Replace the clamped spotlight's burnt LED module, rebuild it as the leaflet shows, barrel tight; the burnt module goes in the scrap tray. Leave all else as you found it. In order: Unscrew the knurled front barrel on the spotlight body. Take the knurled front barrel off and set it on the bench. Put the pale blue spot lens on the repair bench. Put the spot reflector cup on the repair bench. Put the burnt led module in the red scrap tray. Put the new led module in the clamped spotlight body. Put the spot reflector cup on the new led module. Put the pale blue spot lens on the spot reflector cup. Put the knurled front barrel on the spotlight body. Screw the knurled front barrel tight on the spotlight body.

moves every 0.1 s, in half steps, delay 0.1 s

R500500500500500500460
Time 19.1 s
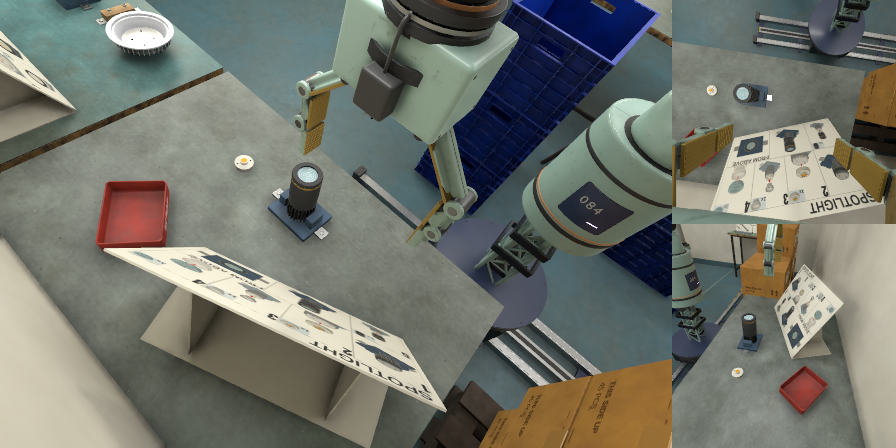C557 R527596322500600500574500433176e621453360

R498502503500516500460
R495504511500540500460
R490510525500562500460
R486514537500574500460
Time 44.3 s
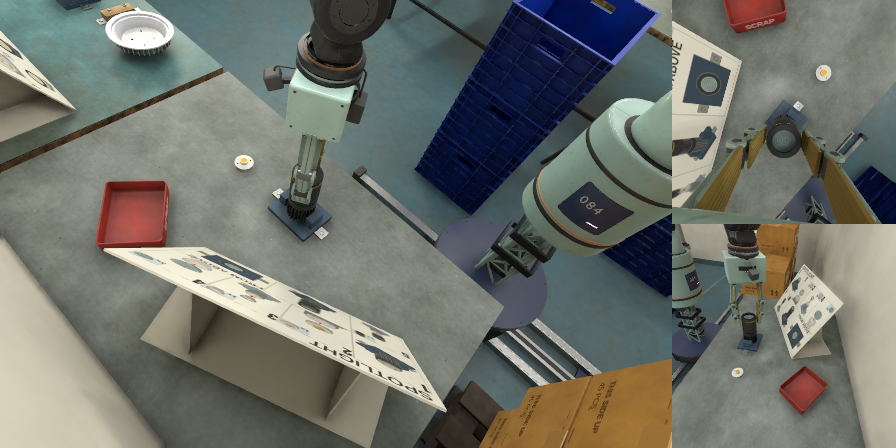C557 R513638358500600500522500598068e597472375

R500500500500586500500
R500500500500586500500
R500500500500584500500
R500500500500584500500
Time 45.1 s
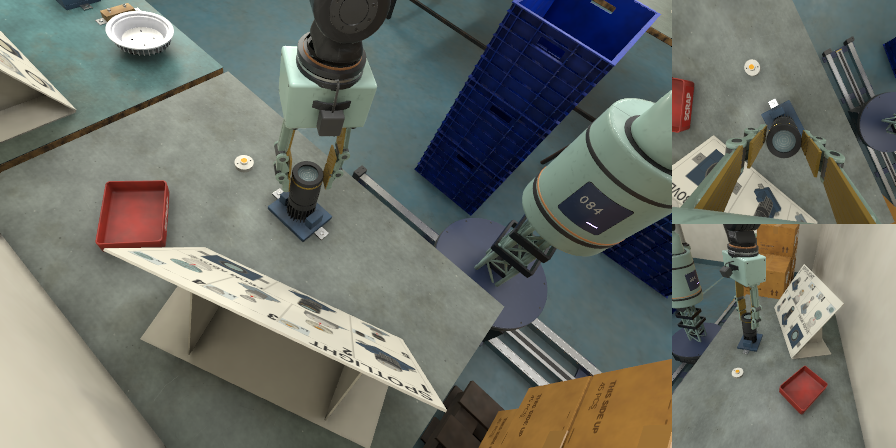C557 R513638358500600500598500521068e596472375

R500500500500584500500
R500500500500584500500
R500500500500584500500
R500500500500584500500
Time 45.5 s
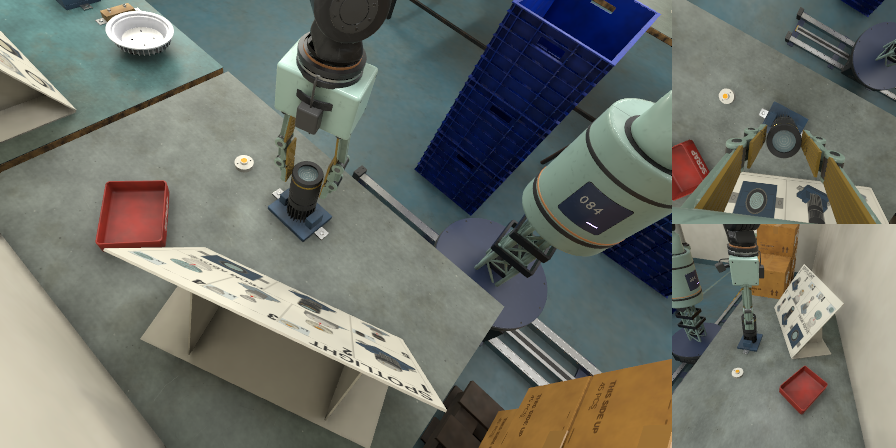C557 R513638358500600500589500455068e597472375

R500500500500584500500
R500500500500584500500
R500500500500584500500
R500500500500586500500
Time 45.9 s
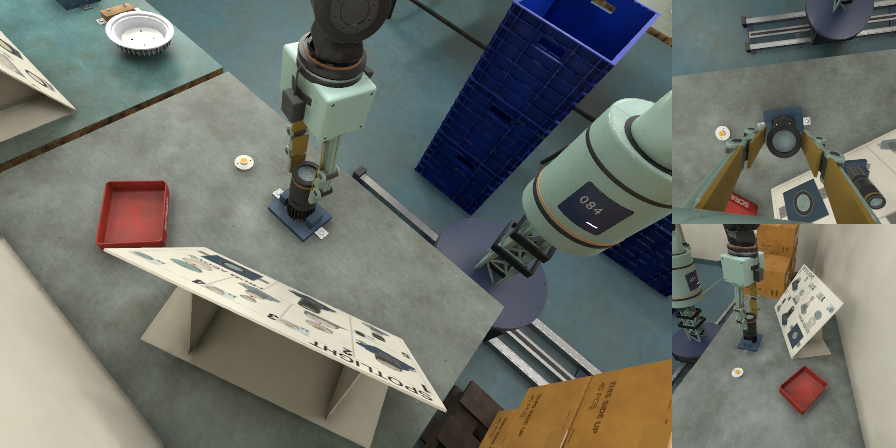C557 R513638358500600500547500412068e597472375

R500500500500586500500
R500500500500584500500
R501500498500584500500
R501500498500584500500
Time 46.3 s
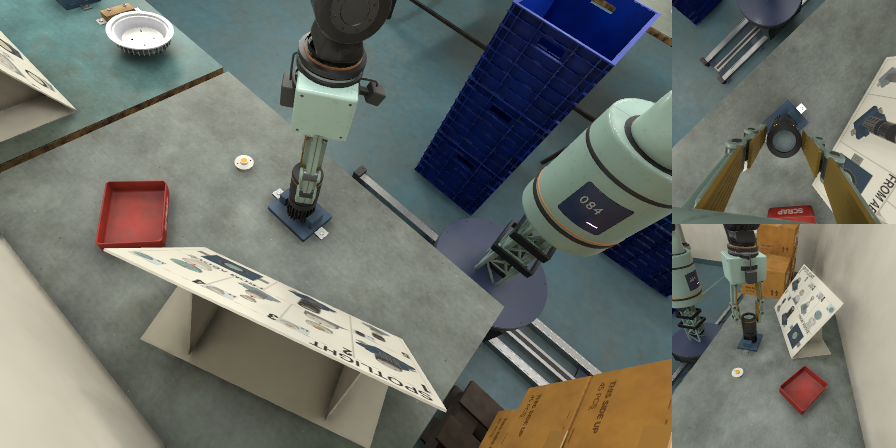C557 R513638358500600500488500401068e597472375

R500500500500584500500
R500500500500584500500
R500500500500584500500
R500500500500584500500
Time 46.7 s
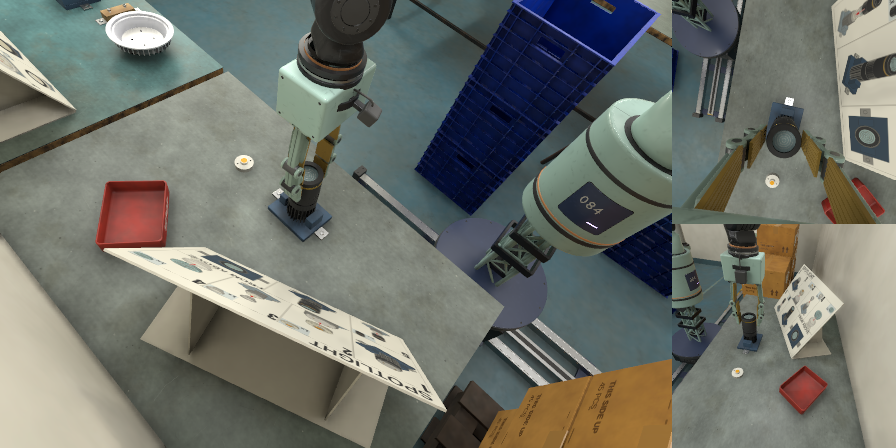C557 R513638358500600500439500421068e597472375

R500500500500584500500
R500500500500584500500
R500500500500584500500
R500500500500584500500
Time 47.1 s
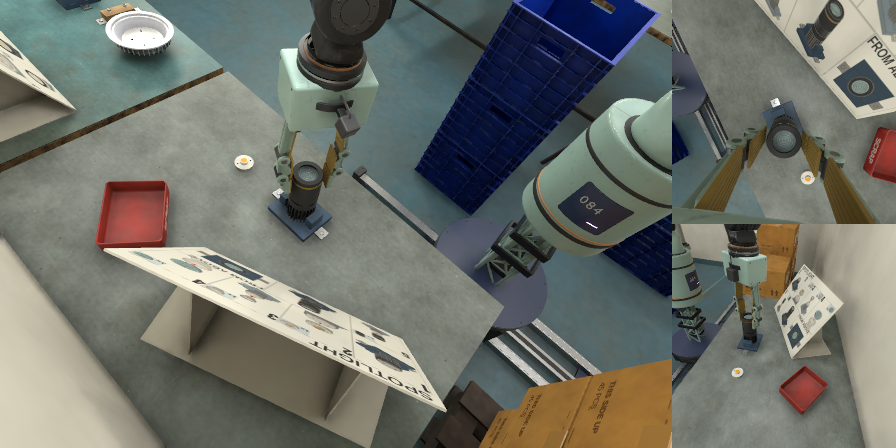C557 R513638358500600500403500477068e597472375

R500500500500584500500
R500500500499584502500
R500500500499584502500
R500500500500586500500
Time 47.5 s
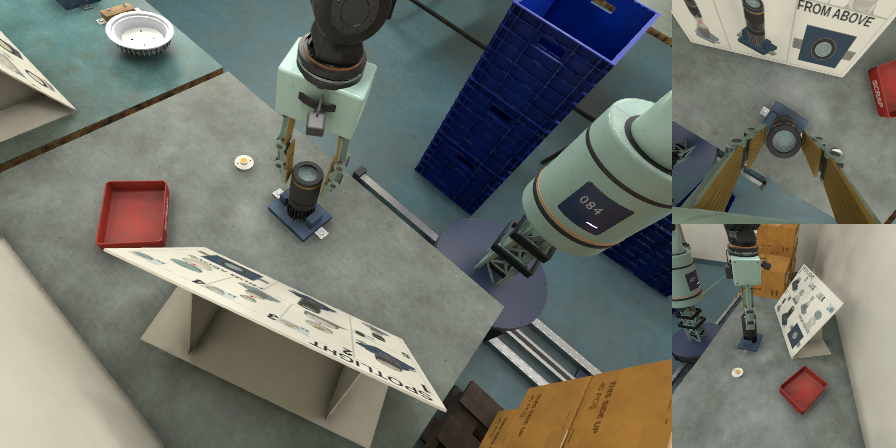C557 R513638358500600500407500537068e597472375

R500500500500584500500
R500500500500584500500
R500500500500564500500
R500500500500530500500
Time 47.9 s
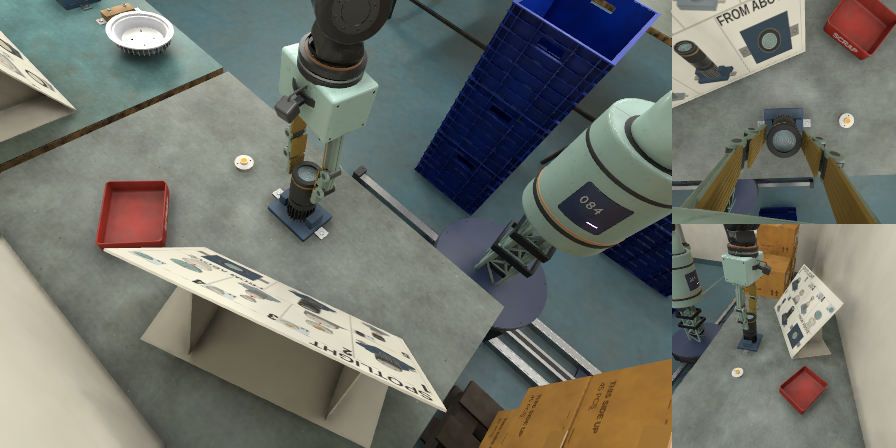C557 R513638358500600500439500579068e597472375

R500500500500506500500
R500500500500500500460
R500500500500500500460
R500500500500498500460
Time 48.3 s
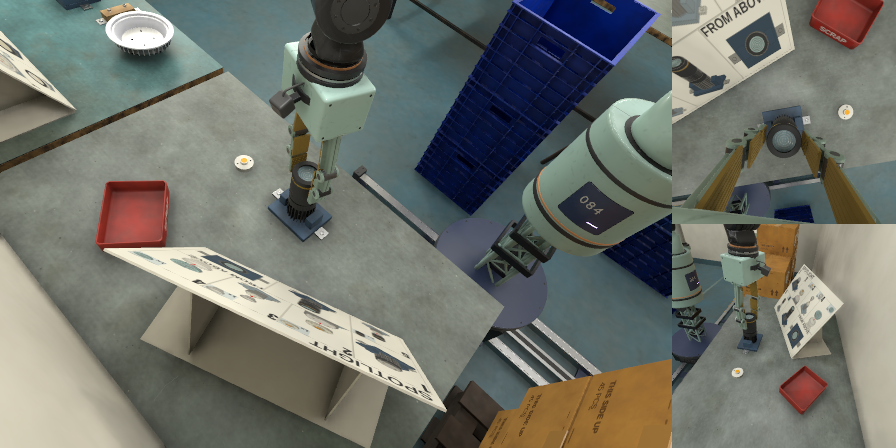C557 R513638358500600500451500587068e597472375

hold
R500500500500500500460
R500500500500500500490
R500500500500500500490
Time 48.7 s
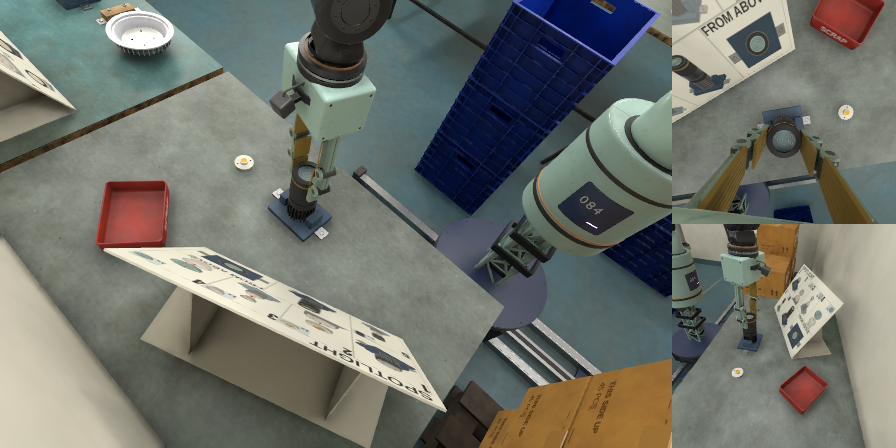C557 R513638358500600500450500587058e597472375

R500500500500500500490
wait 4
R500500500500466500500
R500500500500432500500
R500500500500416500500
R500500500500416500500
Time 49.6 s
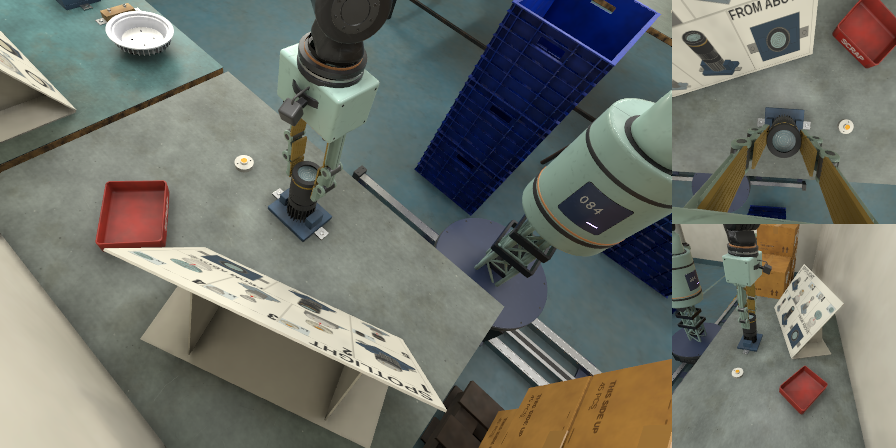C557 R513638358500600500426500567058e597472375

R500500500500416500500
R500500500500416500500
R500500500500416500500
R500500500500416500500
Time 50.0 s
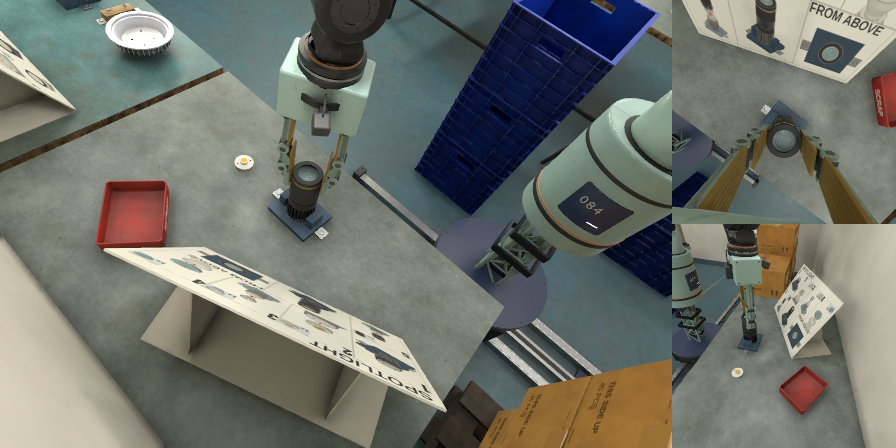C557 R513638358500600500401500513058e597472375

R500500500500418500500
R500500500500416500500
R500500500500416500500
R500500500500416500500
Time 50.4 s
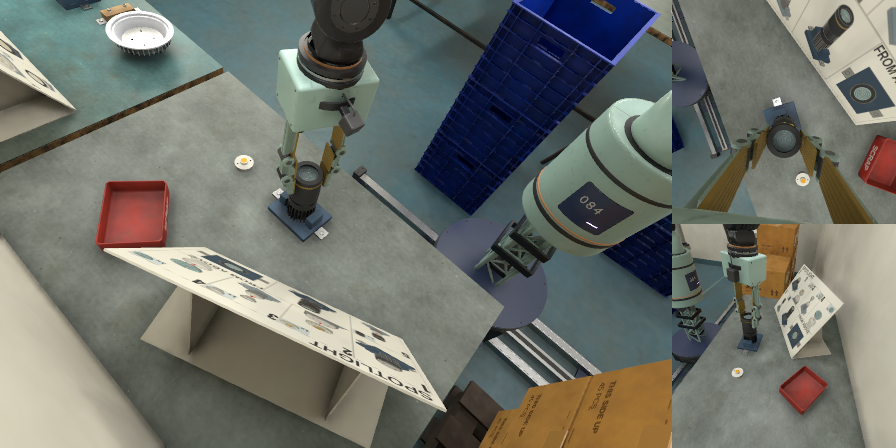C557 R513638358500600500408500462058e597472375

R500500500500416500500
R500500500500414500500
R500500500500416500500
R500500500500416500500
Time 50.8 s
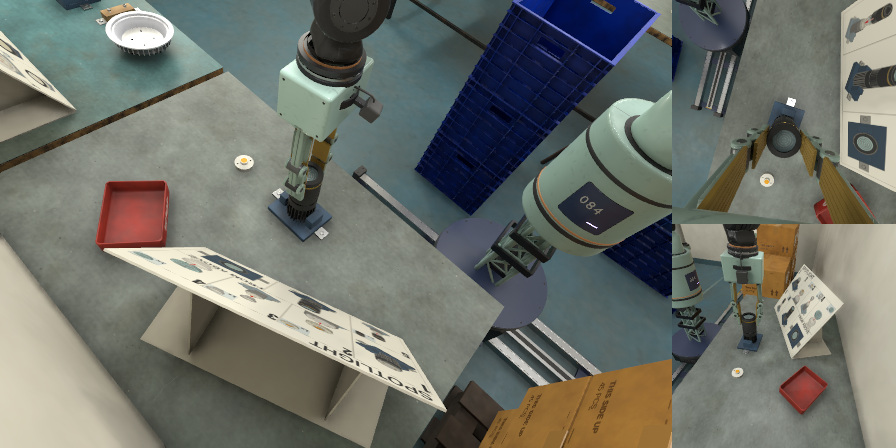C557 R513638358500600500453500412058e597472375

R500500500500416500500
R500500500500416500500
R500498500500416500500
R500498500500416500500
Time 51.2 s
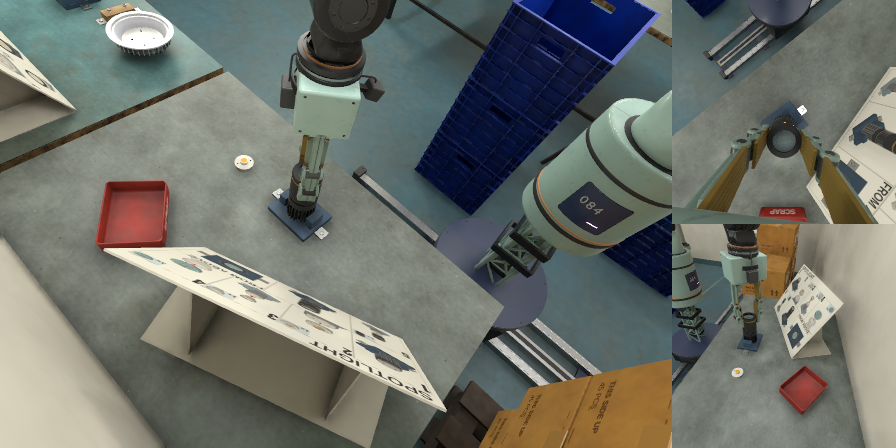C557 R513637358500600500512500401058e597472375

R500498500500416500500
R500498500500416500500
R500498500500416500500
R500498500500416500500
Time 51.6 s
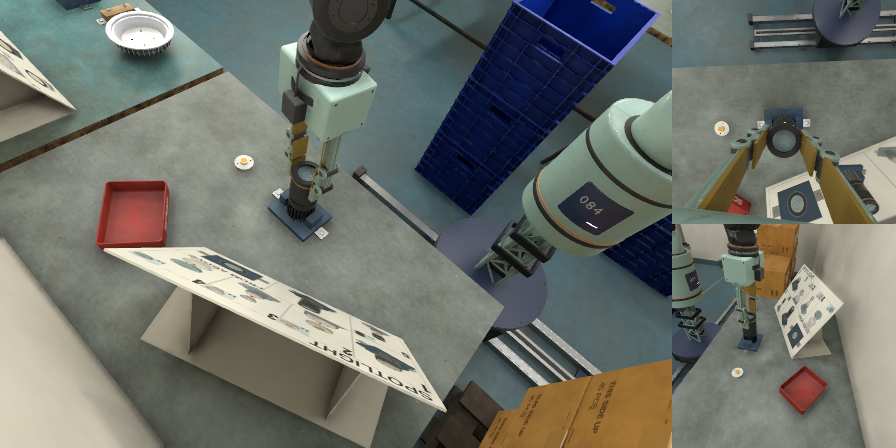C557 R513637358500600500560500420058e597472375

R500498500500416500500
R500498500500416500500
R500498500500416500500
R500498500500416500500
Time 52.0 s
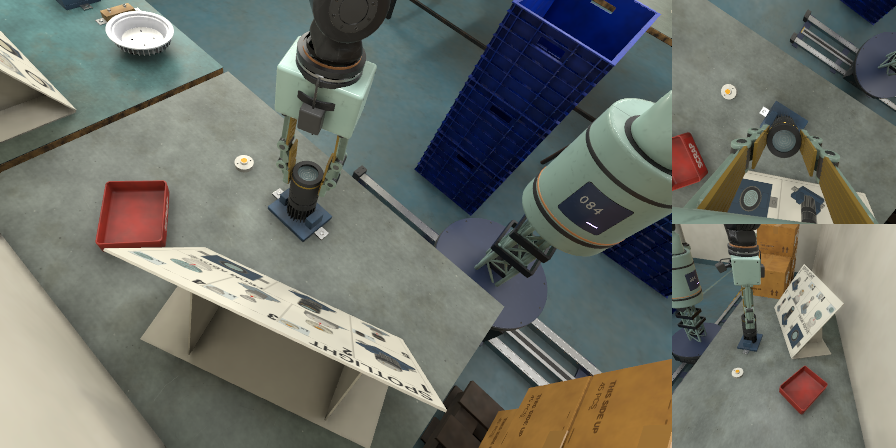C557 R513637358500600500597500476058e597472375

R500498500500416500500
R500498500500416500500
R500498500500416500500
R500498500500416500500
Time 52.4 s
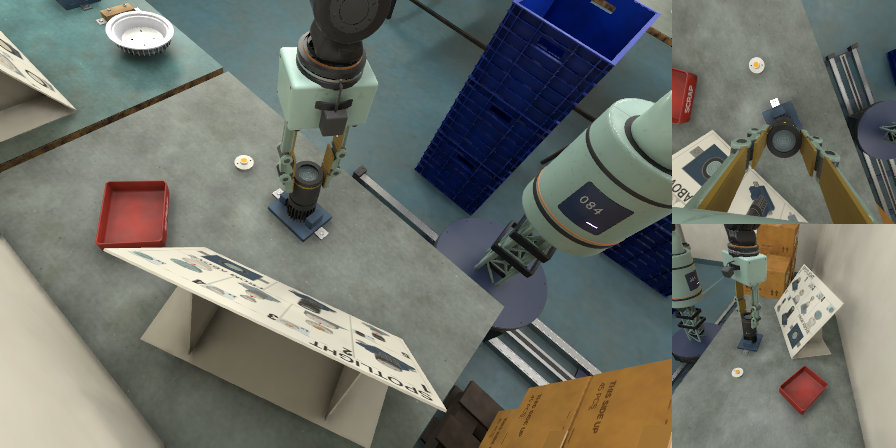C557 R513637358500600500593500536058e597472375

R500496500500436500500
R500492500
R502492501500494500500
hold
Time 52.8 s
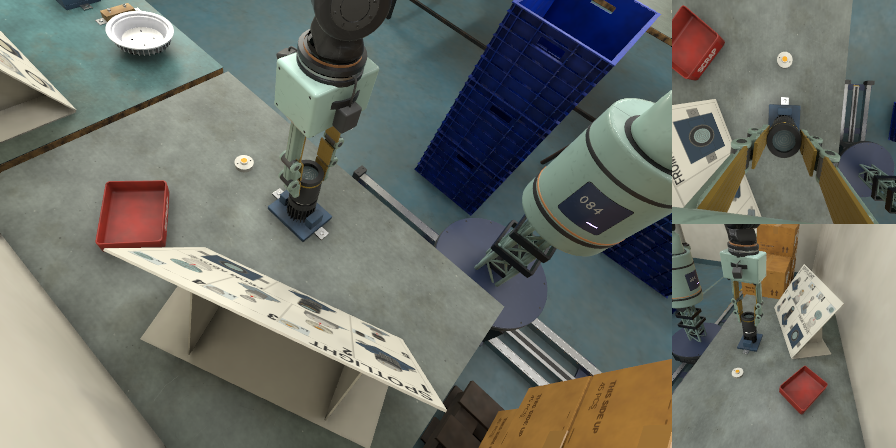C557 R513637358500600500575500567058e597471375

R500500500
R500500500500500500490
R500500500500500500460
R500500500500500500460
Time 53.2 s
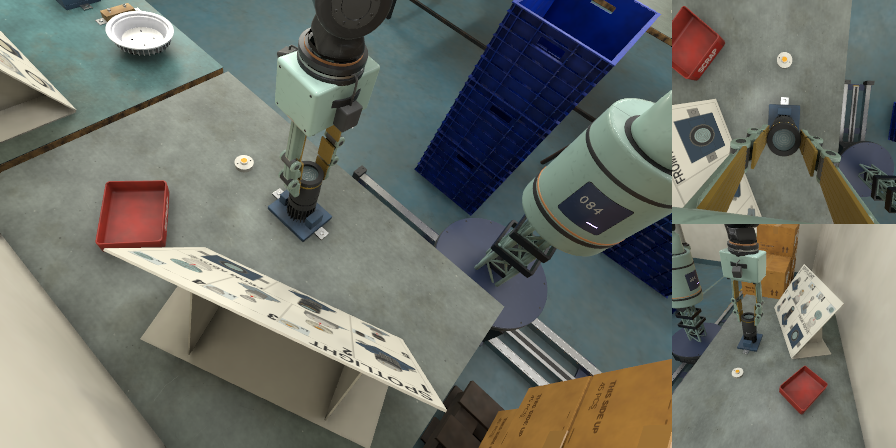C557 R513636358500600500575500567059e597471375

R500498500500500500490
R500498500500500500490
R500490500500500500490
R500478500
R500452500
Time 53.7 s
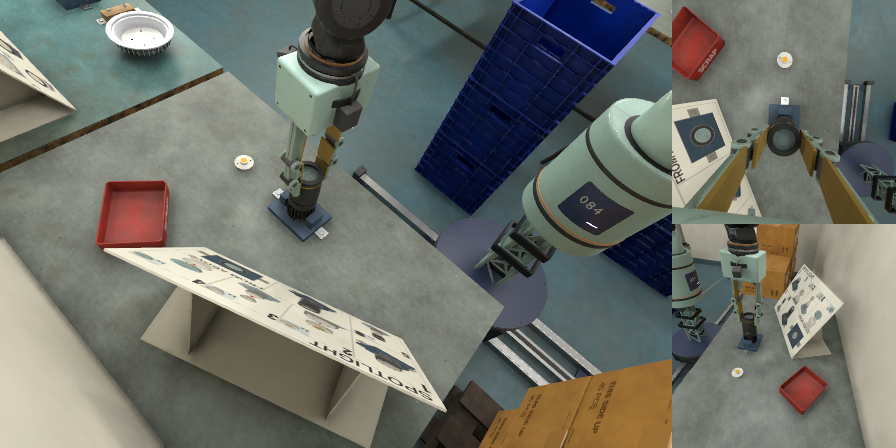C557 R513636358500600500575500567058e597471375

R500424500500502500500
R500400500499508502500
R493408500498518499500
R470438491500534497500
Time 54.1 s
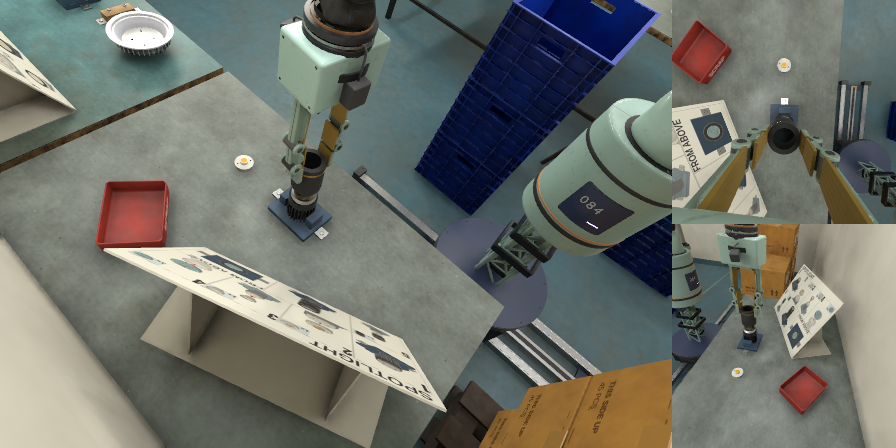C557 R513623358499600500576501565058e603464376

R443468484500552497500
R414504475501564498500
R397532472500568500500
R397560472500570503500
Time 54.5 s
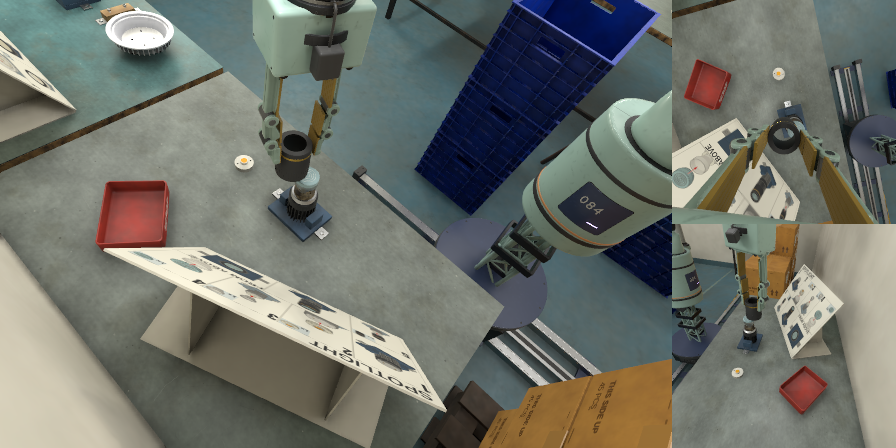C557 R502614355501600500593499537058e600468375

R410584475499572504500
R431604480499572504500
R449616485500570507500
R467620491500566507500
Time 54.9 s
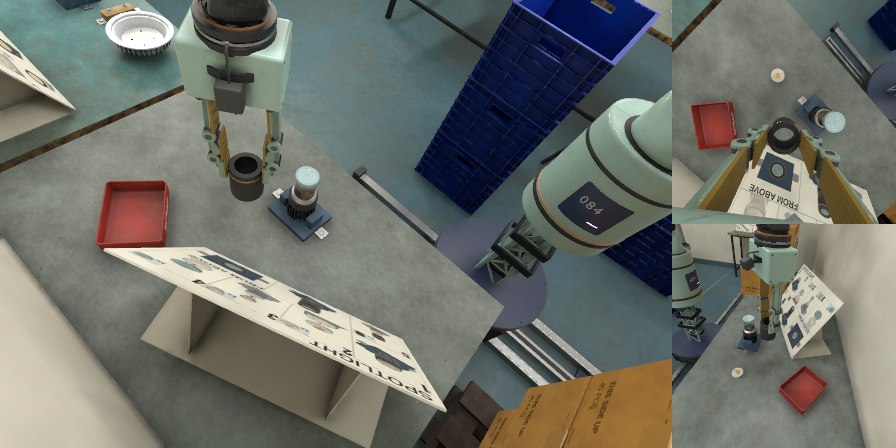C557 R484629351503600501599497487058e584489372

R482616494500558507500
R492598497499540504500
R498574499498522503500
R502546501499510502500
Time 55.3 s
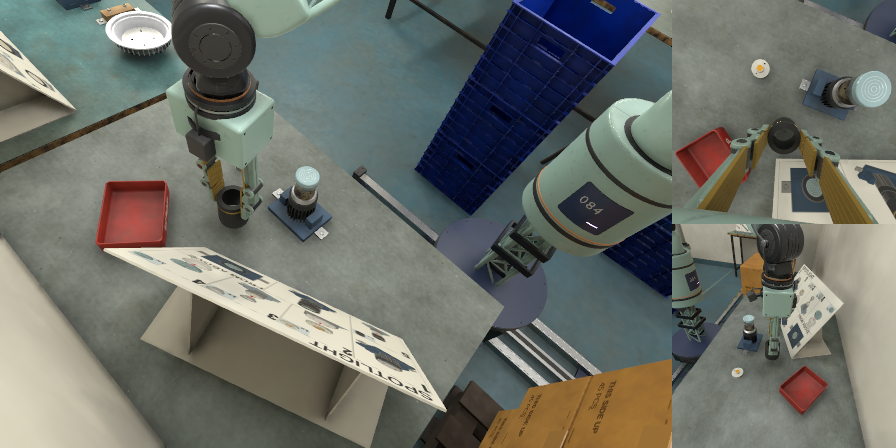C557 R479651349501600501586499450058e576503370

R502524501
R502520501
hold
hold
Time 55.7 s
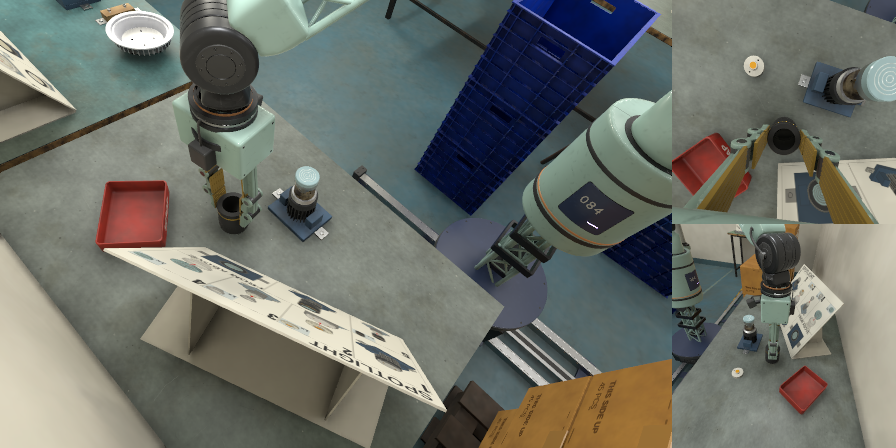C557 R479655349500600500584500446058e575505370

R498502499500500500500
hold
hold
R500502500
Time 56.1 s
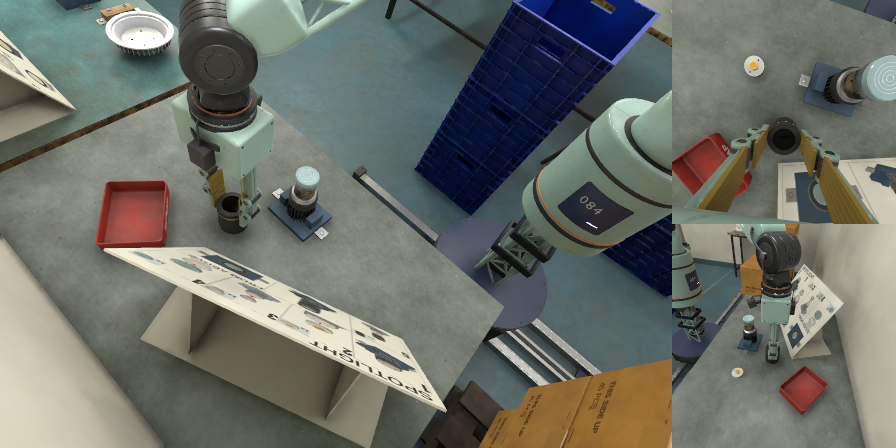C557 R479655349500600500584500446058e575505370

hold
R500502500500500500517
hold
hold
hold
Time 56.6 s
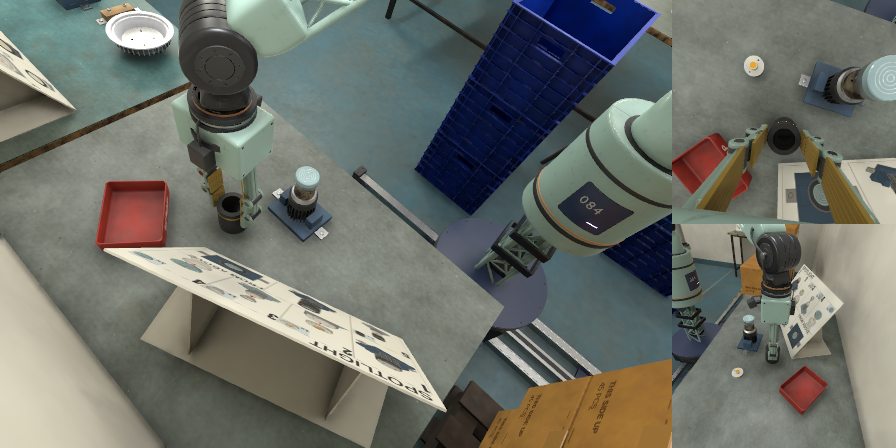C557 R479655349500600500584500446070e575505370

hold
hold
R502492501
R503480502500500500486
R503448502
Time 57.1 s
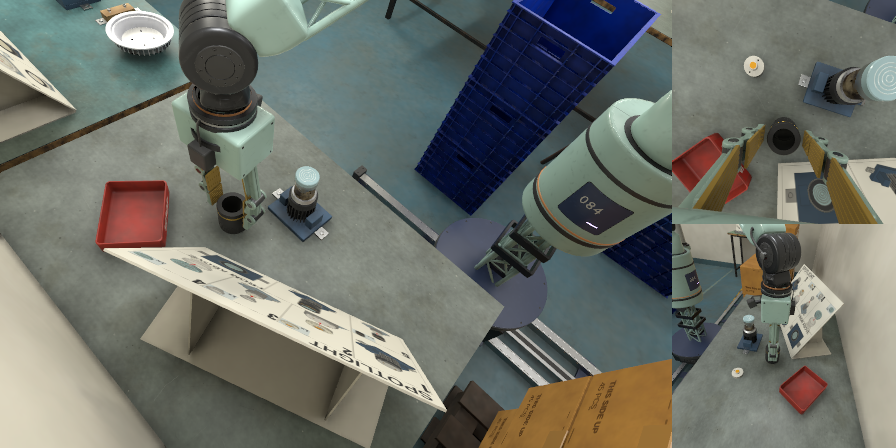C557 R479654349500600500584500446075e575505370

R508418503
R524396508
R547398514
R574416521
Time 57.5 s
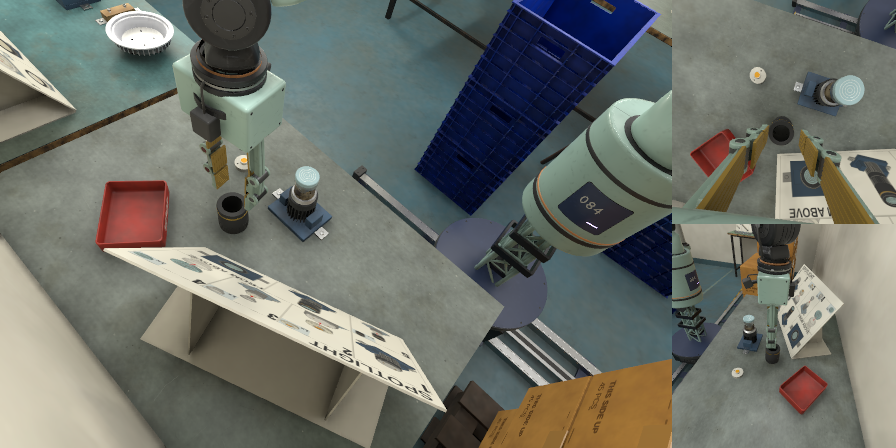C557 R482638350499600500584501446061e581495371

R595438526
R608464528
R608484528
R590512525
